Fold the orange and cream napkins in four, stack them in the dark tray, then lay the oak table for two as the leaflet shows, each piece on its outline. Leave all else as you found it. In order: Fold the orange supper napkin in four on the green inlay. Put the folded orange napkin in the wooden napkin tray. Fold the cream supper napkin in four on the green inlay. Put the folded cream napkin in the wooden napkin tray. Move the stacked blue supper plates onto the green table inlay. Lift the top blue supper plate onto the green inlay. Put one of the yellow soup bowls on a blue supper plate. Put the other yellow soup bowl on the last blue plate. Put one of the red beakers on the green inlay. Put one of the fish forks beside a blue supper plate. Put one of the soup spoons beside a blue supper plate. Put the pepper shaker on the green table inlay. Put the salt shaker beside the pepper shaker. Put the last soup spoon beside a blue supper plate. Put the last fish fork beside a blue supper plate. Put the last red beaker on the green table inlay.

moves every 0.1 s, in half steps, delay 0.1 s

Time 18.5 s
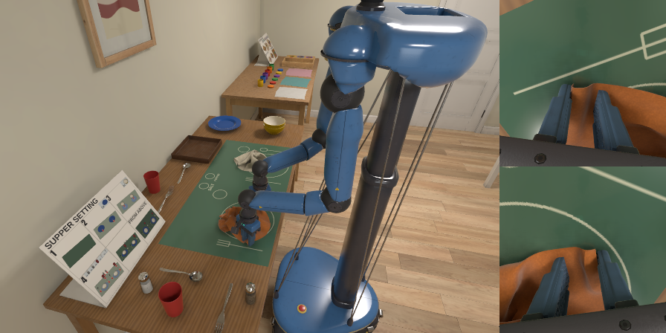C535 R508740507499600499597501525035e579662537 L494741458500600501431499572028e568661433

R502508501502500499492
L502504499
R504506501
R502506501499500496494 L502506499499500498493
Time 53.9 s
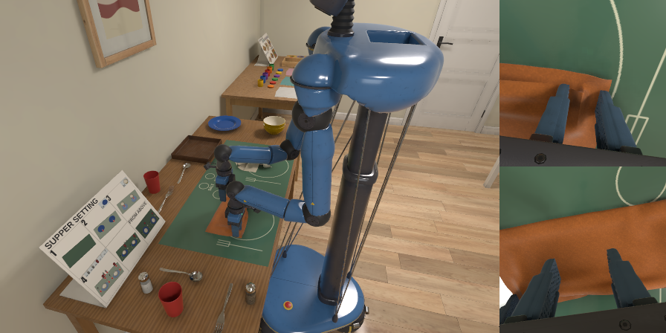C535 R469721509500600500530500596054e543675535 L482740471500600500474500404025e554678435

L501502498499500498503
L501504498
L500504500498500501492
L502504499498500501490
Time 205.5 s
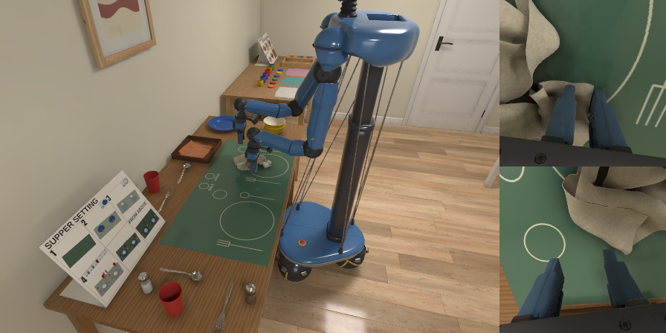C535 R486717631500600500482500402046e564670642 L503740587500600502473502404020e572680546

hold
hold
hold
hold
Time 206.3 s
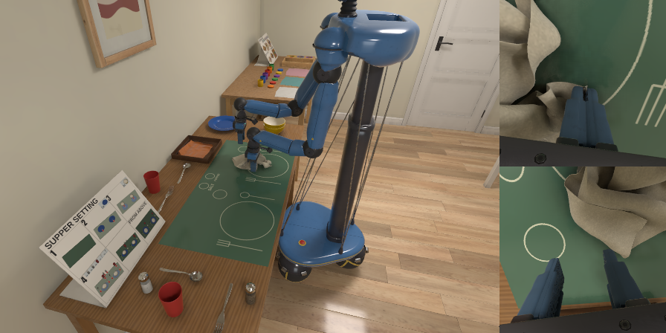C535 R486717631500600500482500402046e564670642 L503740587500600502473502404003e572680547

hold
L501504498
L501504498499498498500
hold
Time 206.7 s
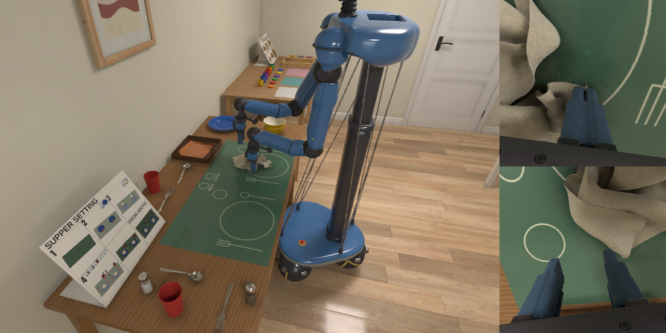C535 R486717631500600500482500402046e564670642 L503740587500600501473501404002e572680546

hold
hold
L502506499
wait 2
L501502498504502499500
L501498498508502500500
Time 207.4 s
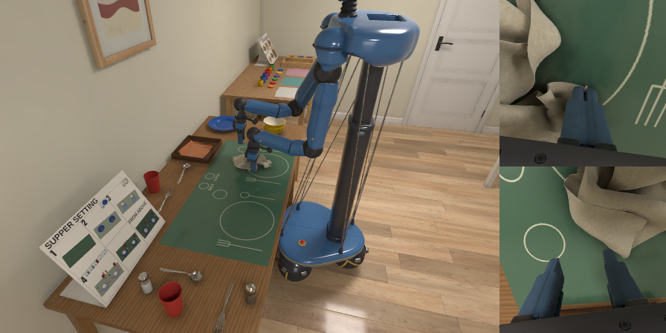C535 R486717631500600500482500402046e564670642 L503740587500600501474501403002e572680547

R499500498 L501496498511508503500
R501500496500502500500 L499496498516514506500
R502502493500504500500 L499496498519516507500
R504502491500504500500 L499496498519516507500
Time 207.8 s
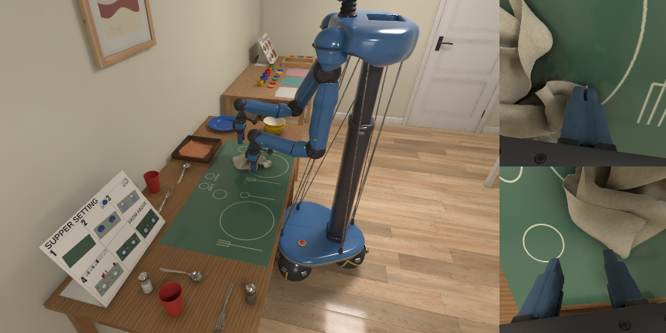C535 R486718631500600500481500402046e564670642 L503740587498599512466511407002e575680545

R502504487500504500500 L498496501519518507500
R501504483500504500500 L500496500519518507500
R504506478500504500500 L499496498519518507500
R505506474 L499498498519518507500
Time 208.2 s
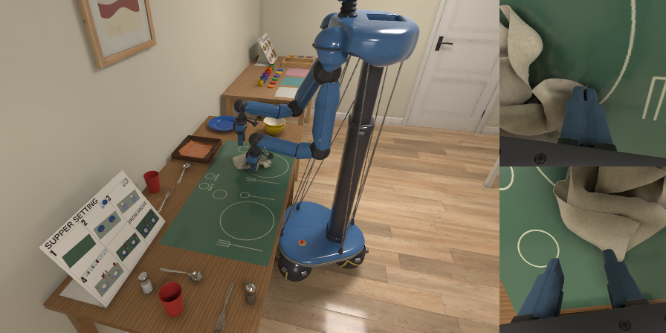C535 R486719627500600500478500403046e564670641 L503739587495596527453522414002e580680543

R504508470500504500500 L500498500519516507500
R505508467 L502498499519516507500
R507510465500504500500 L501498498518518505500
R505510465 L502498499516516506500
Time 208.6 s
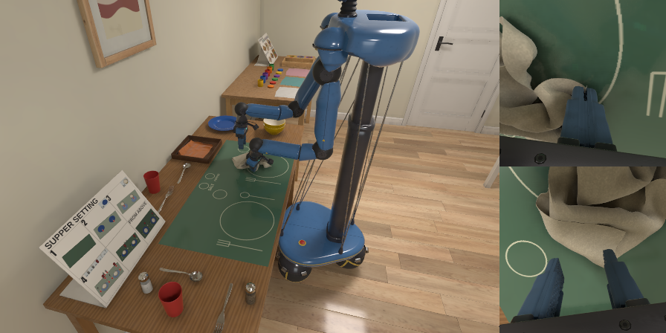C535 R488721620500600500475500403046e565670639 L503738586495591542441531425002e583680542

R503508474 L500498500512512505500
R503504482498502501500 L500498500507508502500
R502502491 L500498500504504501500
R501500498500500500500
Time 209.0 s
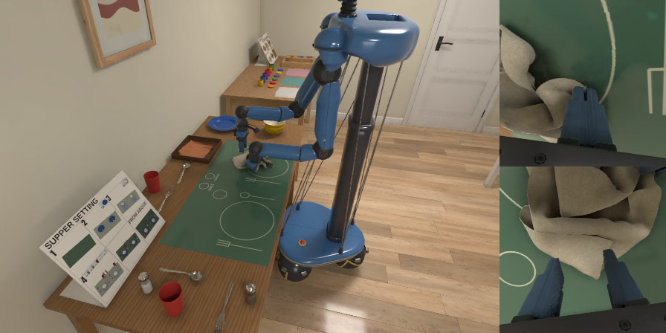C535 R488722615500600500473500404046e565670637 L503738586496587549434535433002e584680543

hold
hold
R498502499500504500500 L500500500502500499500
R495504495500510500500 L500500500504500501500
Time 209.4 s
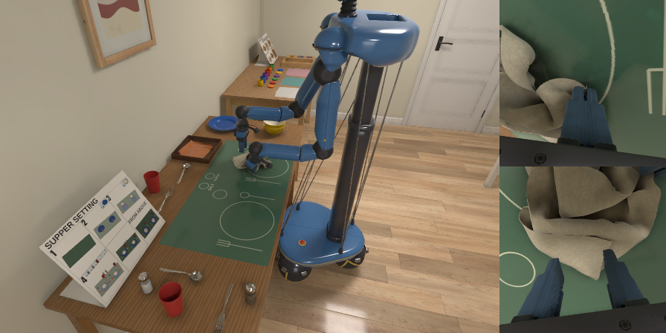C535 R488722615500600500473500404046e565670637 L503738586496587550434535434002e584680543

R493510491500518500500 L500500500507502502500
R490514488500524500500 L502500499507504502500
R490518486500528500500 L500500500509502502500
R488520489501530502500 L499500498511502503500
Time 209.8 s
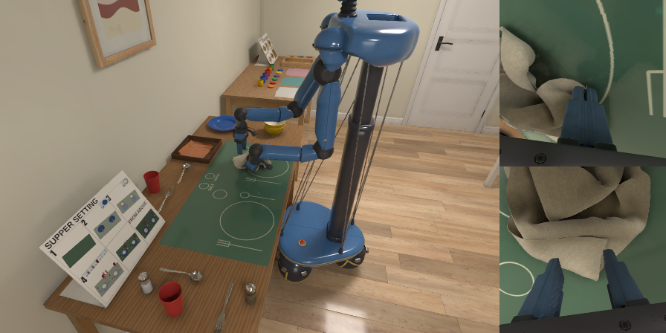C535 R486725613500600500459500409046e563669636 L503738586496584554433537436002e584680543

R491524490500530500500 L500498500511504503500
R493524490500530500500 L501498502509502504500
R493526491501524502500 L499500502507502502500
R494530493500516500500 L500500500
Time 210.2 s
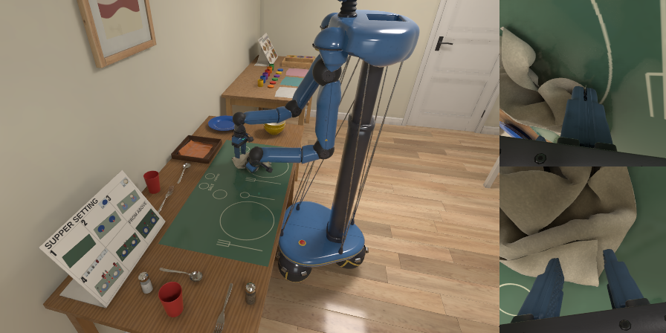C535 R484730610500600500439500421046e561667634 L503738586495580560431541441002e585680544

R495532495500510500500
R495530495500506500500
R497524497500504500500
R499516498
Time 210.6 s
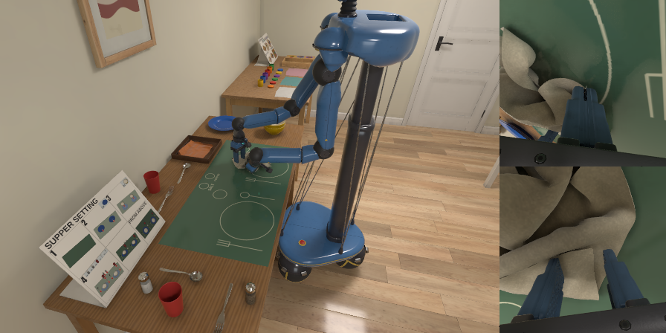C535 R483737609500600501433501426046e558666633 L503738586495579561430541441002e584680544

hold
hold
R500500500
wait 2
R500502500
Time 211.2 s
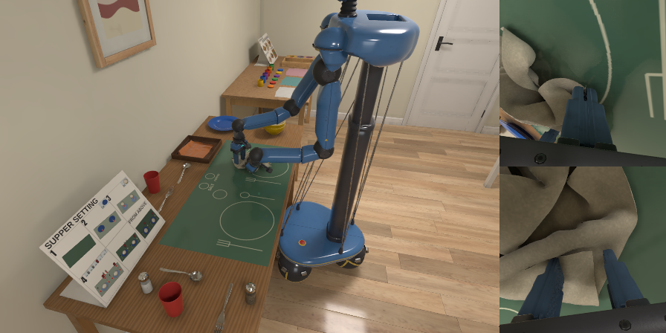C535 R483739609500600501433501426046e558665633 L503738586495579561430541441002e584680544

R500508500
R500512500
R500510500500500500497
R500508500
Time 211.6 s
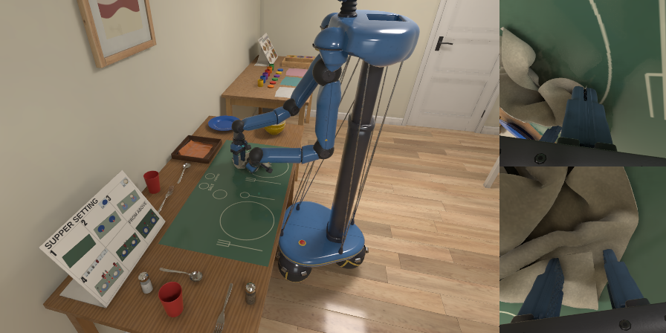C535 R483740609500600501433501426046e557665633 L503738586495579561430541441002e584680544

hold
hold
R500506500
hold
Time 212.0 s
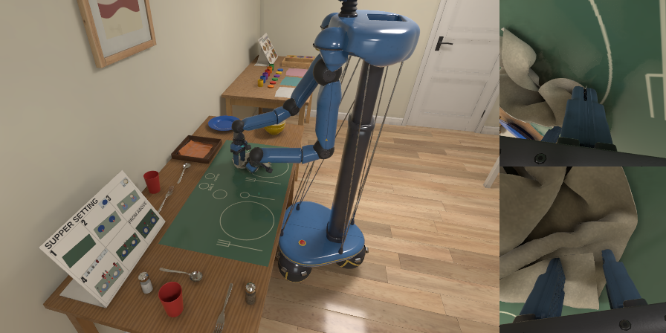C535 R483740609500600501433501426043e557665633 L503738586495579561430541441002e584680544

hold
R502504501500500500490
R502506501500502500490
R500506500500502500494
